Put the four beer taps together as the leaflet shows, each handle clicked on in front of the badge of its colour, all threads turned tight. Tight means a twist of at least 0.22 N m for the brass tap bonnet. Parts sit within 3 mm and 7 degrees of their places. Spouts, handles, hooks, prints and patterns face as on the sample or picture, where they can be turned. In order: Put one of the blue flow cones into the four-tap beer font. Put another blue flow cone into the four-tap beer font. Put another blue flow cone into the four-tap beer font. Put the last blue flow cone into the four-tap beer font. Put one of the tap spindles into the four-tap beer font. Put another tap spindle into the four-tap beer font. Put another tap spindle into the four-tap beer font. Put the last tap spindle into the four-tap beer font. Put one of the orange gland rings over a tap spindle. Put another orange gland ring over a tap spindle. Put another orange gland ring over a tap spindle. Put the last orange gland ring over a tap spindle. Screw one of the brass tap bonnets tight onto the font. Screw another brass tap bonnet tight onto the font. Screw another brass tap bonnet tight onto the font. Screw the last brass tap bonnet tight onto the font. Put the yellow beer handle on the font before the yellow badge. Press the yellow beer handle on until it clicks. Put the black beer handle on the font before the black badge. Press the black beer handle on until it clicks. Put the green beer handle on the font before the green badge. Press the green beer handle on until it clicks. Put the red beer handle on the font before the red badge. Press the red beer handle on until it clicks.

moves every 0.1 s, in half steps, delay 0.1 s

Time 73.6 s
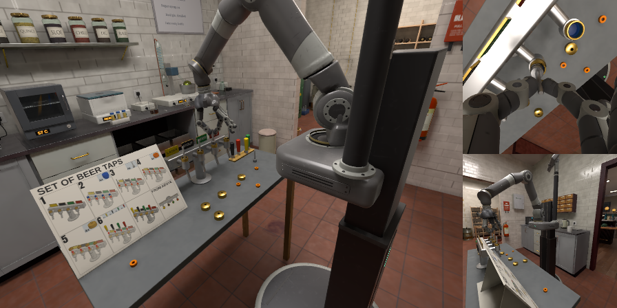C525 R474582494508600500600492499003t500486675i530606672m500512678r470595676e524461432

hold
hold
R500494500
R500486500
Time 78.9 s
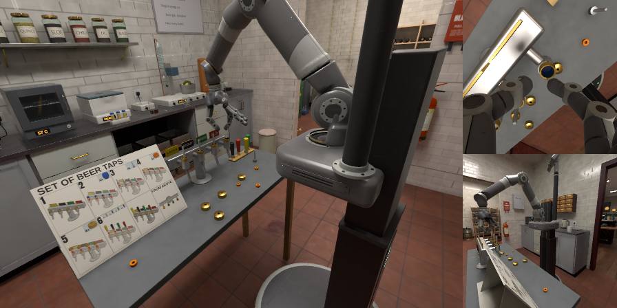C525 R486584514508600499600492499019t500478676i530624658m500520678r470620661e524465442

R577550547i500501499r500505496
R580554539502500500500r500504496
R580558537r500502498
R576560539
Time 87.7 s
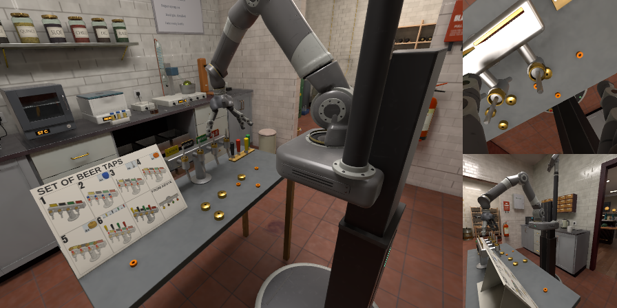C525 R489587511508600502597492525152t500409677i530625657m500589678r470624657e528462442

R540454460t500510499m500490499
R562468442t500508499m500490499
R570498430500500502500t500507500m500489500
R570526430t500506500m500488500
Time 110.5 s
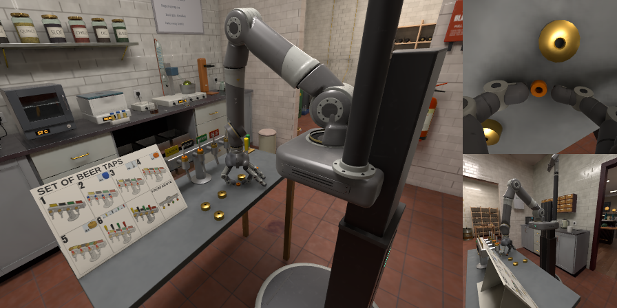C525 R502647478500600500600500500026t500474658i530624657m500524660r470622660e513482456

Rt500504500m500496501r500503497
Rt500505500
Rm500495500
Rt500504500m500495500
Rt500503500m500495500
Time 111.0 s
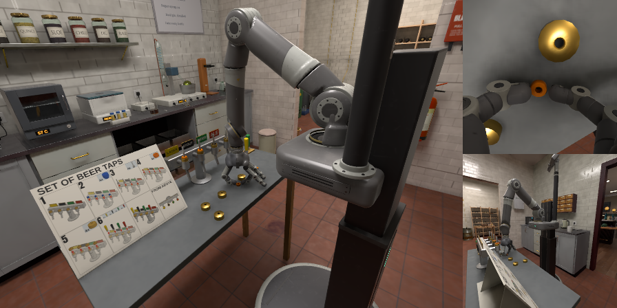C525 R502647478500600500600500500019t500478658i530624657m500520660r470621660e513482456

Rt500503500m500495500
Rt500500499m500498500
Ri500499501m500497498r500503497
R500498500t500502498i500495504m500495497r500500499
R500488500i500493506r500498502
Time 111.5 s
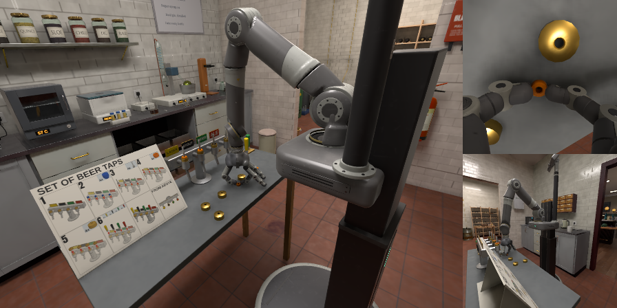C525 R502646478500600500600500500014t500479658i530624657m500516660r470621661e513482456

R500472500t500504498i500492506m500494497r500496503
R496446502t500505498i500492506m500493497r500496503
R490424503t500505497i500492506r500495504
R484410507t500506497i500492505m500492496r500497502
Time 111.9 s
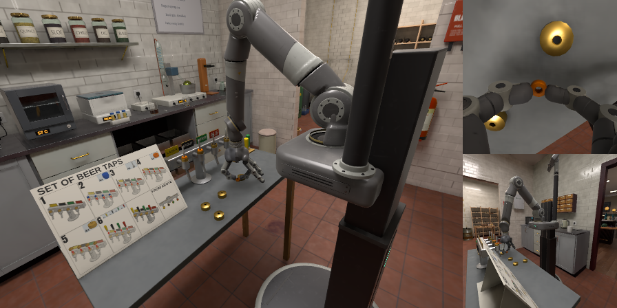C525 R501637478500600500600500500014t500479658i530615664m500516660r470612667e515476451

R479404509i500492505r500498501
R480400507i500492505r500498501e540448438
R484400505i500492505r500496503
R486400507i500492504r500494504
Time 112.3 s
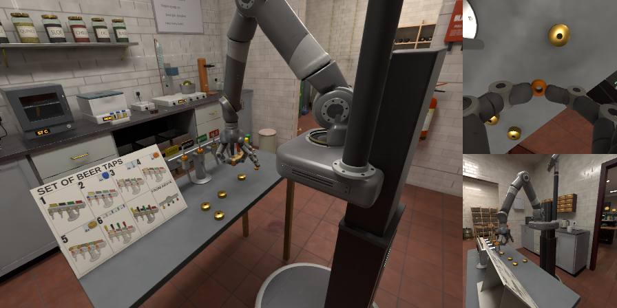C525 R497616479500600500600500500013t500479658i530605671m500516660r470609669e522464436

R481400509i500491504r500495503
R475402513i500493503r500499500
R469406520r500500499
R456418531r500498501
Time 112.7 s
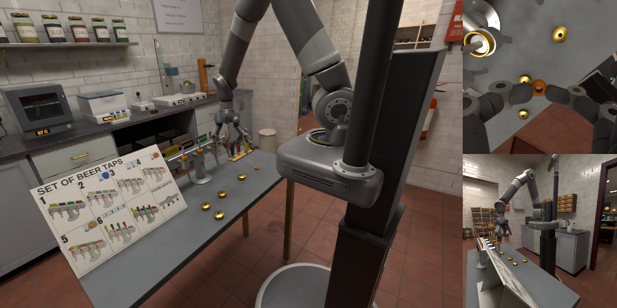C525 R492594482500600500600500500013t500479658i530596675m500516660r470604672e533455426

R441432541i500499501r500495503
R435454544r500494503
R439474544
R456494533
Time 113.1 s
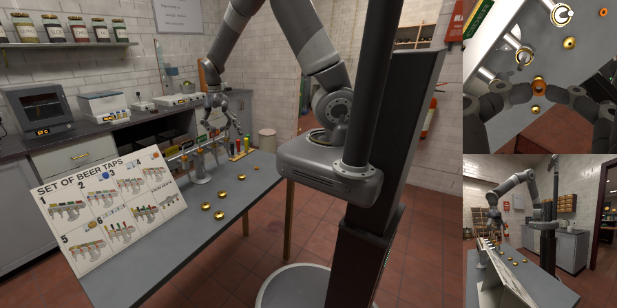C525 R480581490500600500600500499013t500479658i530595676m500516660r470599675e532455426

R473506520r500497501
R489506509
hold
hold
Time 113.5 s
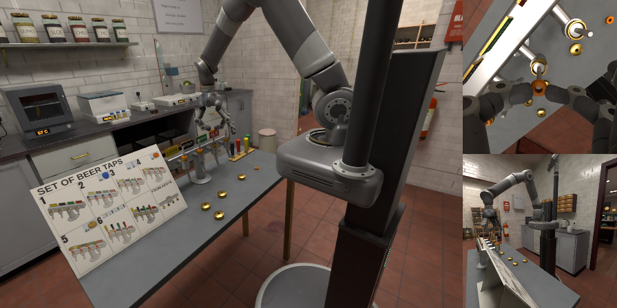C525 R475581494501600500600499500013t500479658i530595676m500516660r470596676e526459429

R500500500
R500502500
R500508498
R500516498
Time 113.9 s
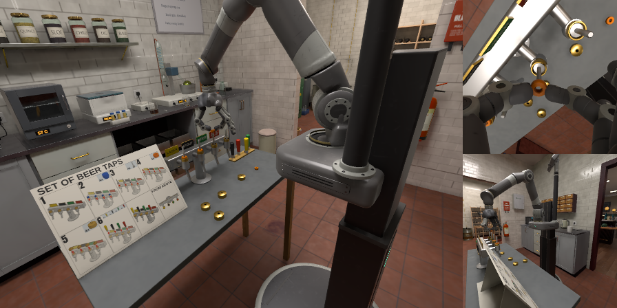C525 R475581494500600500600500500013t500479658i530595676m500516660r470596676e527459429

R498520498
R498524500
R500534500
R502546500
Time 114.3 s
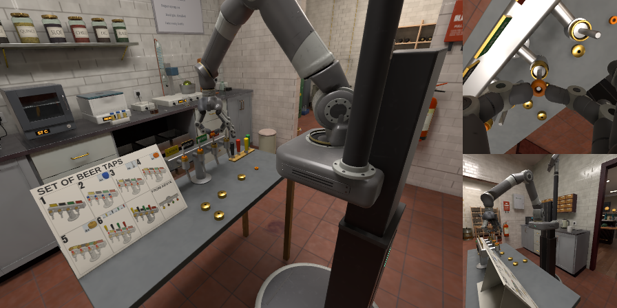C525 R475586494500600500600500500014t500479658i530595676m500516660r470596676e525460430

R500554500
R500554500
R502542498
R502528498
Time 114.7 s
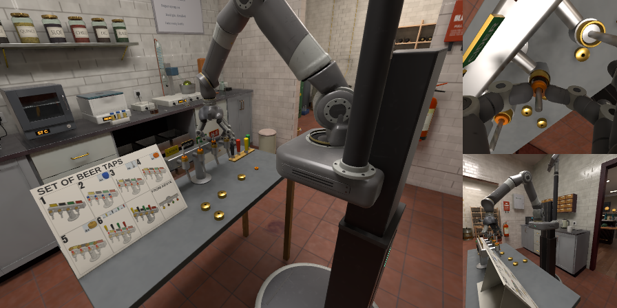C525 R475596494500600500600500500014t500479658i530595676m500516660r470596676e520464432

R500516500
hold
hold
Rt500503499m500495499
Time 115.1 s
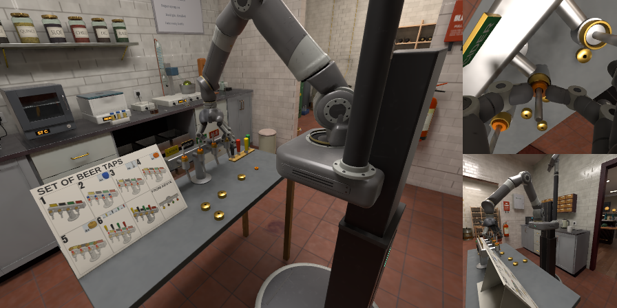C525 R475598494500600500600500500014t500480658i530595676m500517660r470596676e519465433

R500504498t500500501m500499500
R500502498t500498500m500501500
R500500500t500497500m500503500
Rt500495500m500505500
Rt500494500i500509496m500506500r500508496
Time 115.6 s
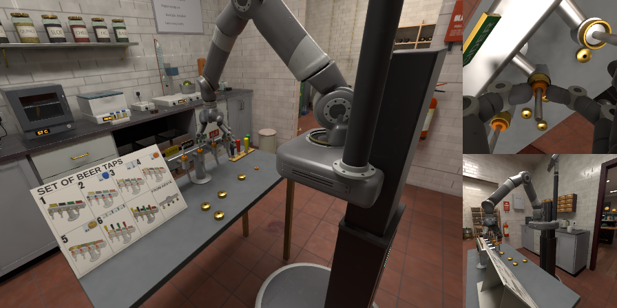C525 R475598494500600500600500500016t500479658i530595676m500518660r470596676e519465433

Ri500519490m500505500r500517491
Rt500497500i500519489r500517490
R500496500t500499500i500515490r500516489
R502474500t500501500i500510492r500513490
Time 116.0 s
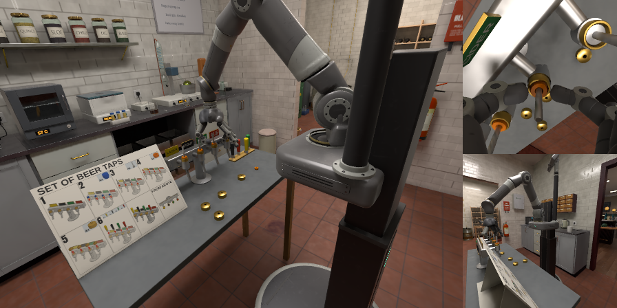C525 R475598494500600500600500500026t500474657i530610668m500523660r470609669e519465433

R502448500i500510492r500511491
R506424502r500507494
R515414509i500505496r500504497
R539434520
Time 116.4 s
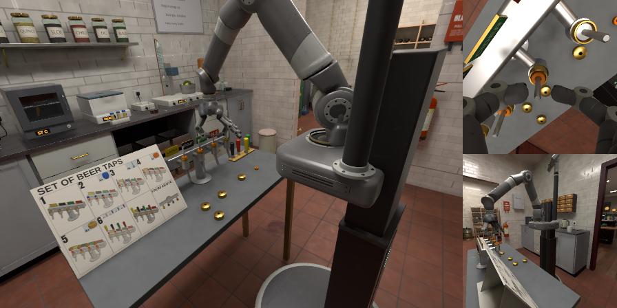C525 R475588494500600500600500500026t500474657i530623659m500524660r470623658e524461430

R562468530i500501499
R574512529
R577546521
R581558511
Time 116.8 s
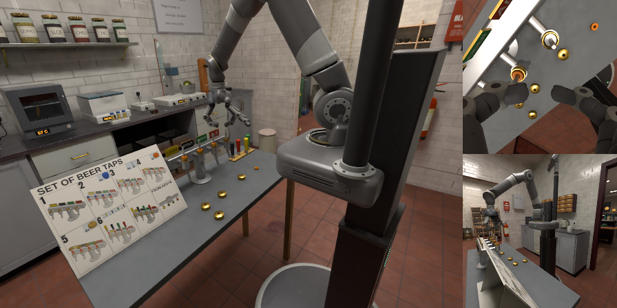C525 R487580499500600500600500500026t500474657i530624658m500524660r470625657e532456430

R584556505
R584556501
R580560501i500502498
R574564506
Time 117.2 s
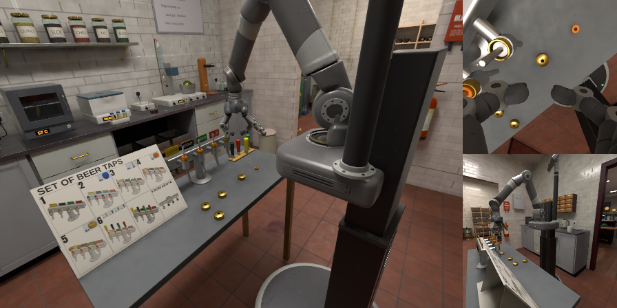C525 R506593501500600500600500500026t500474657i530623658m500524660r470625657e534456435

R567570514
R557576523
R546580533
R534584538
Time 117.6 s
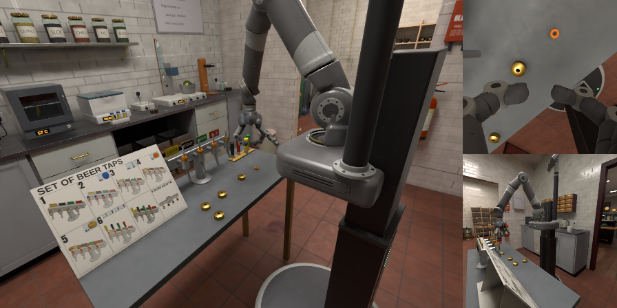C525 R520609504500600500600500500026t500474657i530623659m500524660r470625657e533461446

R526584542
R518576541
R512566537
R507548524
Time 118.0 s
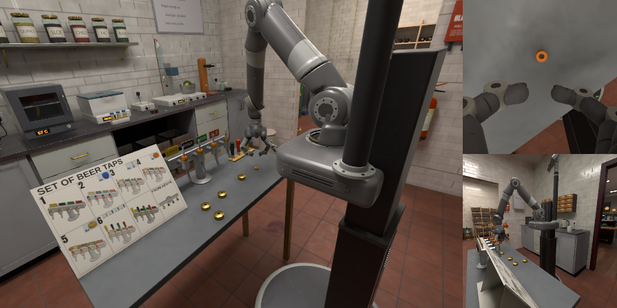C525 R527627513500600500600500500026t500474657i530623659m500524660r470625657e529473463

R503532514
R502514506
hold
hold
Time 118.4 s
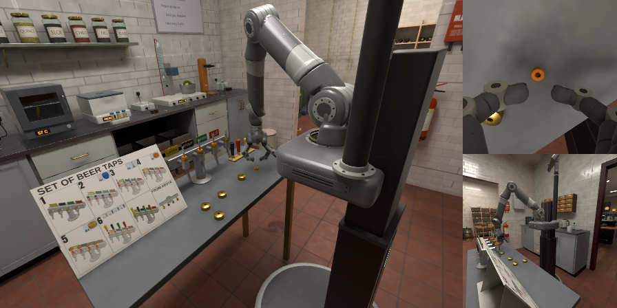C525 R528635517500600500600500500026t500474657i530623659m500524660r470625657e529479470

hold
hold
R498520498
R496538498
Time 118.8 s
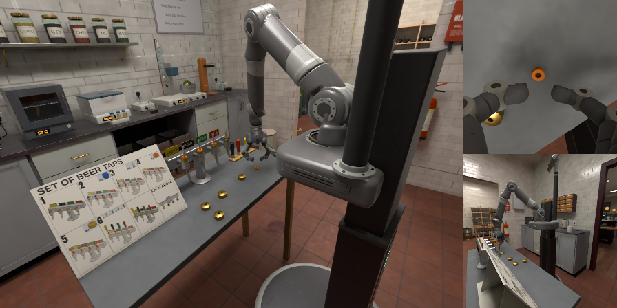C525 R528635517500600500600500500026t500474657i530623659m500524660r470625657e529479469

R498542500e502528528
R500538500
R502530498
R500520498
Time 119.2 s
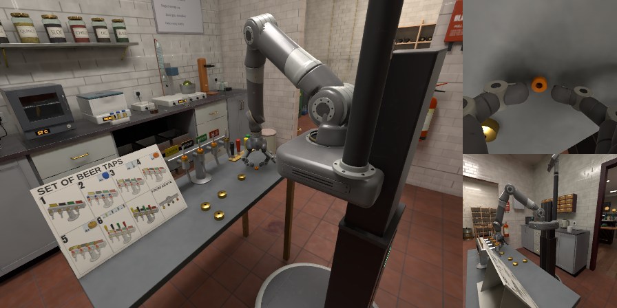C525 R527645516500600500600500500026t500474657i530623659m500524660r470625657e529485475

R500512500
hold
hold
hold
Rt500505500i500502498m500495500
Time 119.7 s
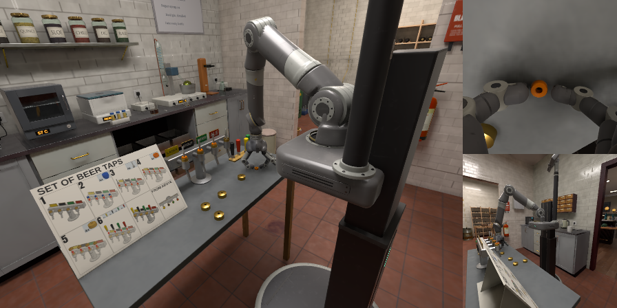C525 R527647516500600500600500500026t500474657i530623659m500524660r470625657e529487477

hold
hold
Rt500503500m500495500
Rt500503500m500495500
hold
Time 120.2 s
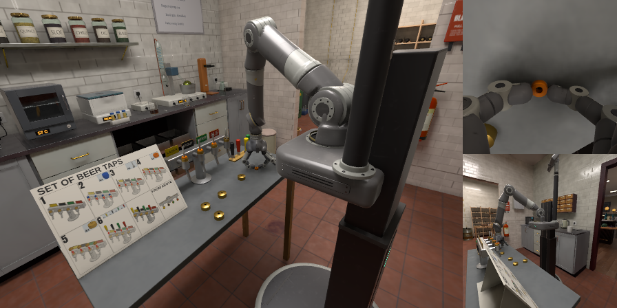C525 R527647516500600500600500500016t500479658i530622660m500518660r470625657e529487477

Rt500499499m500499499
Rt500501498i500501499m500496497r500498502
Rt500503498i500496503m500493496r500494506
Ri500492506r500491508
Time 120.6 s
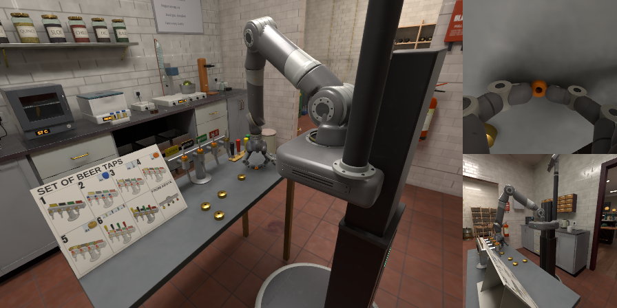C525 R527647516500600500600500500014t500479657i530621660m500516659r470624658e529487477

R500492500t500505498i500492506m500493497r500492507
R500478500i500495504r500492506
R496456496i500498501r500492506
R491430487500498500500r500494504
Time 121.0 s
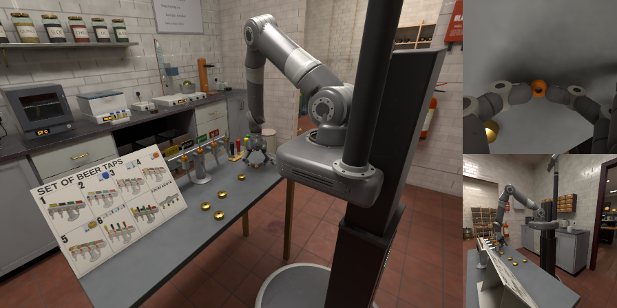C525 R527643516500600500600500500014t500479658i530608670m500516659r470612667e529485475

R485410481500496500500
R479402477498492500500i500502499
R475400476498490500500
R473400478498488498500
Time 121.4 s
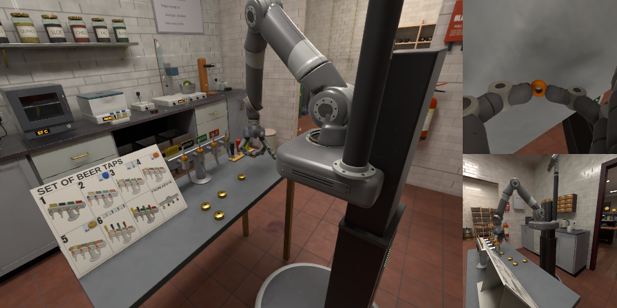C525 R523623512499600500600501504014t500479658i530604673m500516659r470604673e530472462

R471398480498486498500
R467398484500486498500
R463402488500488500500
R454404493498488500500
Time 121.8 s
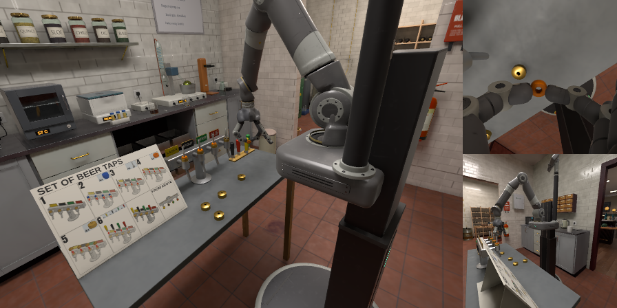C525 R517601508500600501599500514014t500479658i530607671m500516659r470604673e534460445

R442412500498486498500
R427424508498486498500
R417444513498490500500
R417468517500492500500
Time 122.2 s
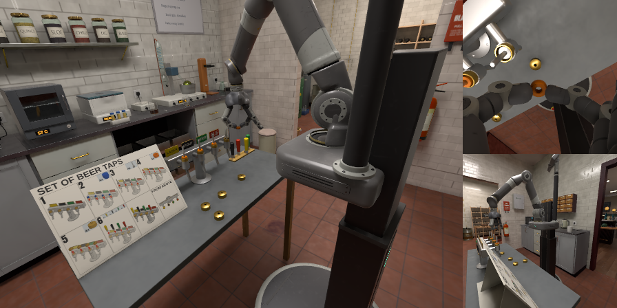C525 R503582508500600500597500523014t500479658i530607671m500516659r470604673e538455436

R429488516
R451504511
R476510507
hold
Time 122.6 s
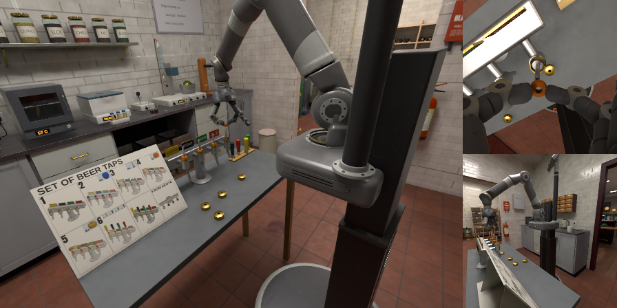C525 R489580511501600500597499526014t500479658i530607671m500516659r470604673e531459438

hold
R500500500
hold
hold
R502508500
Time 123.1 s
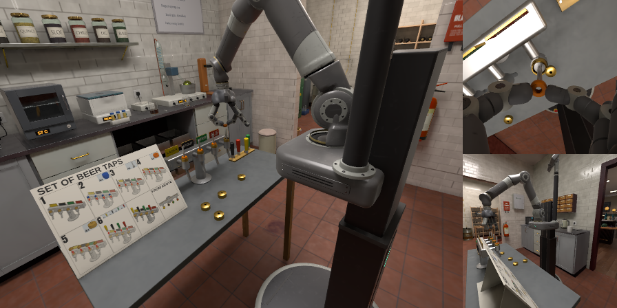C525 R489581511500600500597500526014t500479658i530607671m500516659r470604673e530459438

R502518500
R500522500
R500524500
R502534500
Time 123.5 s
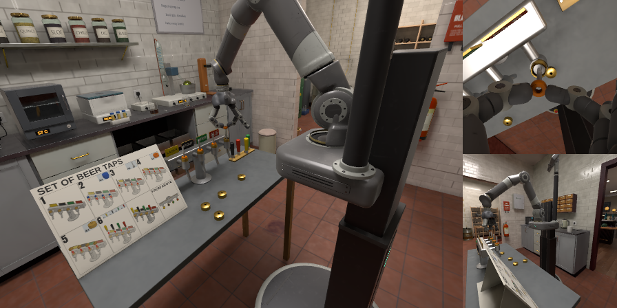C525 R489584511500600500597500526014t500479658i530607671m500516659r470604673e529460439

R502546498
R500554498
R498552500
R500542498
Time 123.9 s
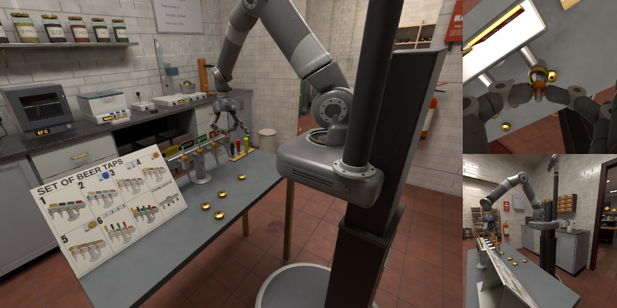C525 R489593511500600500597500526014t500479658i530607671m500516659r470604673e526463442

R500528498
R500516500
hold
hold
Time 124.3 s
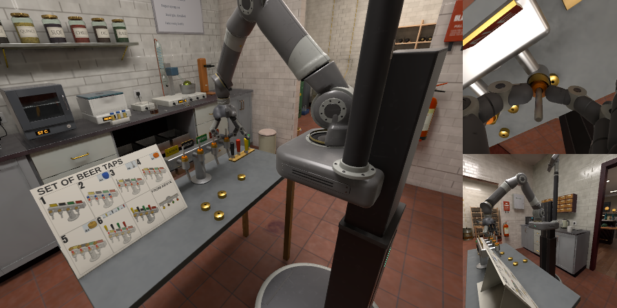C525 R489598511500600500597500526014t500479657i530607671m500517659r470604673e524466444

Rt500502499m500496499r500502499
R500504498t500500501m500499500r500501500
R500502498t500498500m500501500
Rt500497500m500503500
R500500500t500495500m500505500r500499501
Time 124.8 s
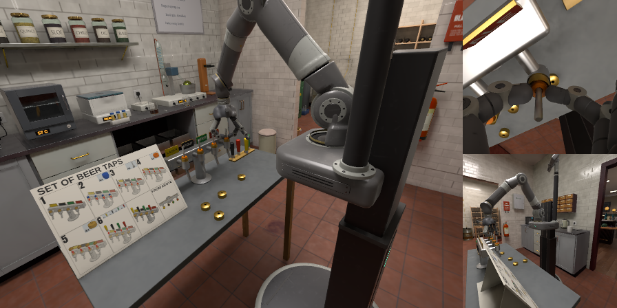C525 R489598511500600501597500526014t500479657i530607671m500517659r470604673e524466444

R500500500i500501499m500506500r500500501
Rt500496501i500502499r500501499
Rt500497500r500503498
R500498500t500496501i500508495m500503501r500508494
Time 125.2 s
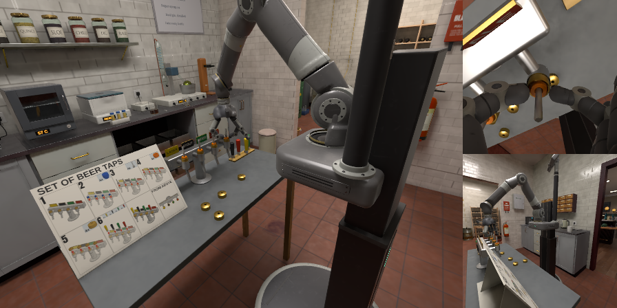C525 R489598511500600500597500526024t500475657i530606672m500522659r470604673e524466444

R500482500t500496501i500512491m500505501r500511492e514492501
R500466500i500512491r500517488e518484495
R502464500i500509492e515486491
R500472500i500508493r500511492e509490491
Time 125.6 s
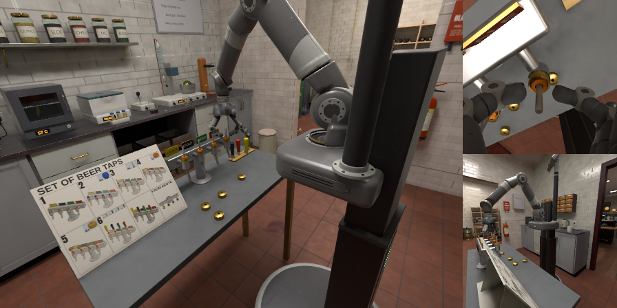C525 R489595511500600500597500525032t500471658i530616665m500526660r470608670e526464443

R500486500
Rr500505496
R500500500i500502498r500505495
Rr500505495
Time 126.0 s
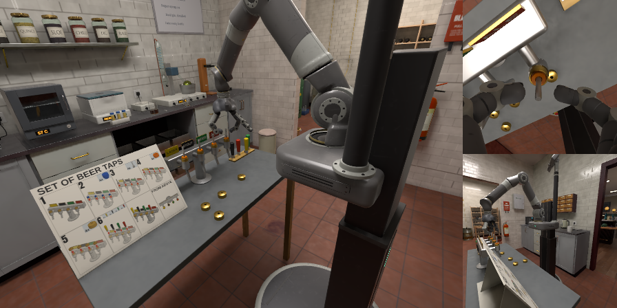C525 R489591511500600500597500526034t500470658i530624658m500527660r470620661e527462442

Rr500505496
Rr500503497
Rt500498503i500499502m500503503r500502499
Rt500485513i500491507m500516512r500493505
Rt500465519i500478515m500539519r500482511
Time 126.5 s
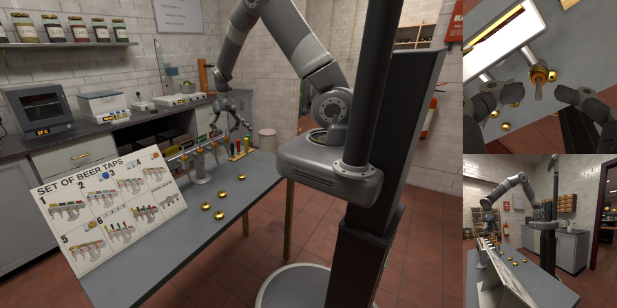C525 R489591511500600500597500526037t500469660i530625657m500529662r470620661e527462442

Rt500447516i500471519m500548516r500475515
Rt500452507i500479512m500542507r500477512
Ri500485507
Rt500485497m500514498
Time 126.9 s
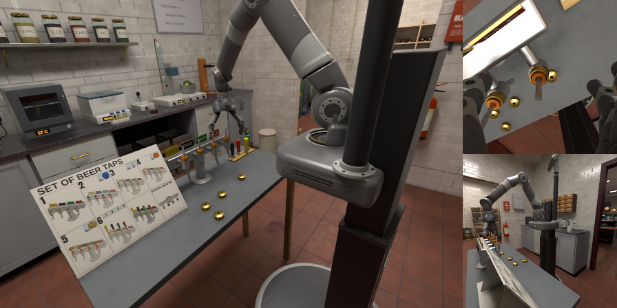C525 R489591511500600500597500526141t500417679i530597676m500581680r470595676e527462442

hold
hold
R497476490t500507499i500491500m500491499r500491500
R491452475500498500500t500511500i500488500m500488500r500487501
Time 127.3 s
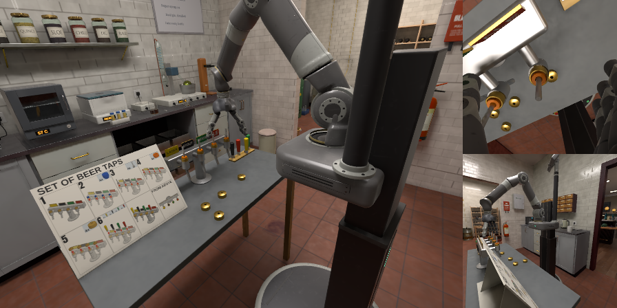C525 R489590511500600500597500525152t500408676i530590678m500590678r470591678e527462442

R487442449500488500500t500510499i500489499m500489499r500488500
R485448425498474500500t500509499i500490499m500489499r500489499
R485464411498446500500t500508500i500489500m500489500r500489500
R492482403500418498500t500507500i500488500m500488500r500489500
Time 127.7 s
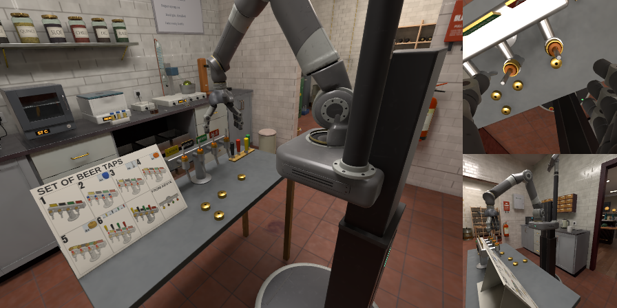C525 R486579498499600500591500540129t500421676i530575678m500574678r470574678e534456433

R500500402500404498500t500507499i500488500m500487500r500488500
R506516402498400500500t500507499i500488500m500488500r500488500
R512530407498400500500t500508499i500488500m500488500r500488500
R515538413498400500500t500509500i500488500m500488500r500488500
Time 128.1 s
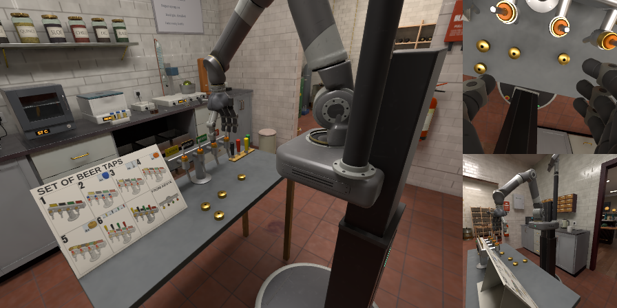C525 R486580476500600501540500592107t500429676i530561678m500559678r470560678e545450426

R517546415498400500500t500509500i500488500m500488500r500488500
R517554417498400500500t500510500i500488500m500488500r500488500
R515558421500400500500t500511500i500488500m500488500r500488500
R513562423500398500500t500511500i500488500m500489500r500488500
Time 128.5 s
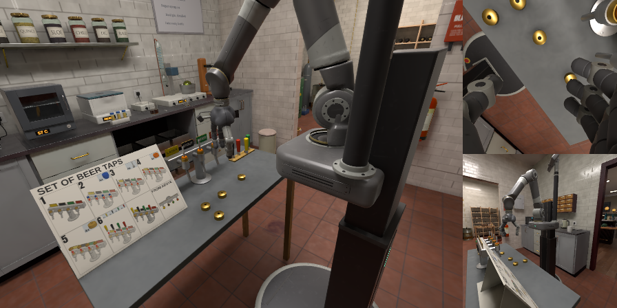C525 R490591457500600500463500593083t500439676i530546678m500545678r470546678e548449424

R507564424498398500500t500511500i500495500m500495500r500495500
R500566428498400500500t500512500i500495500m500496500r500495500
R492570431500400500500t500512500
R484572433500400500500t500512500
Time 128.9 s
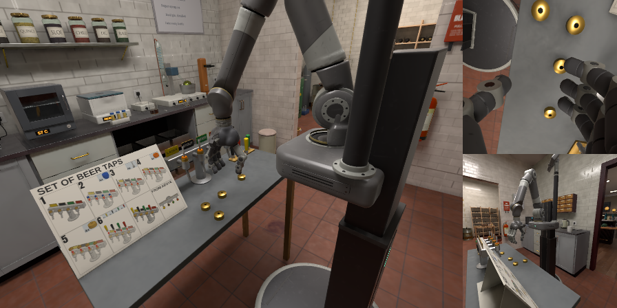C525 R491606441500600500408500539063t500451676i530538678m500538678r470538678e541451425

R476572434498402500500t500502500i500498500m500498500r500498500
R470570440498408500500t500503499i500496499m500497499r500497499
R469566448498434502500t500501500i500499500m500499500r500499500
R471558456500464502500t500505500i500499500m500499500r500499500
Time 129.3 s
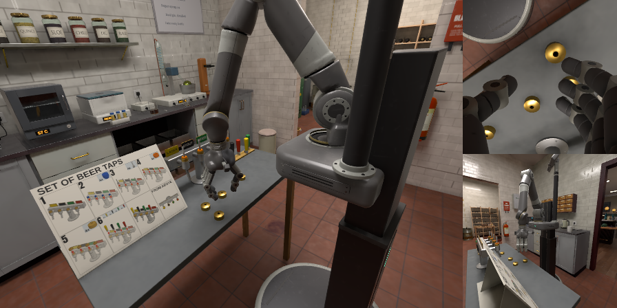C525 R485622427501600500405501468054t500458676i530535678m500535678r470535678e524460427

R478544471500486502500t500503500i500501500m500501500r500501500
R487530485i500499500m500499500r500499500
R492514496t500501500i500501500m500501500r500501500
R498504500500500500500
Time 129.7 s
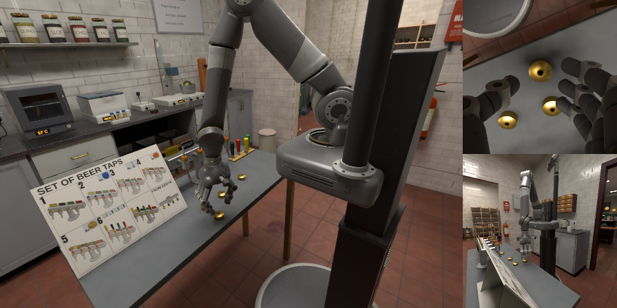C525 R481631421500600500409500458051t500461676i530535678m500535678r470535678e513468425

hold
hold
R502518500
R502538500
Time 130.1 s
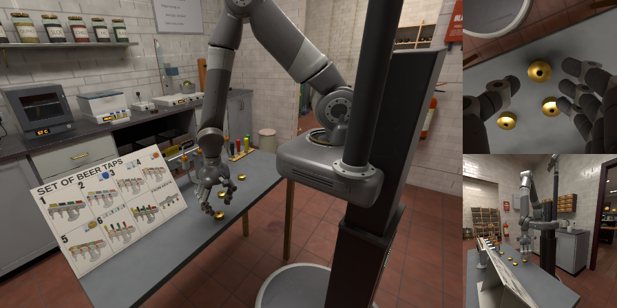C525 R481632421500600500409500458051t500461676i530536678m500536678r470536678e512468424

R500544500
R498536502
R500528502
R502522500
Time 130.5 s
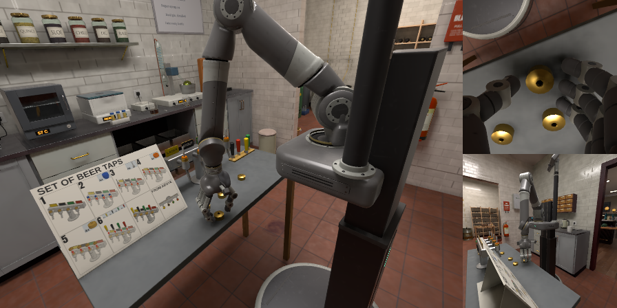C525 R481640421500600500409500458051t500461676i530536678m500536678r470536678e505475424

hold
R500502500
hold
R500500500
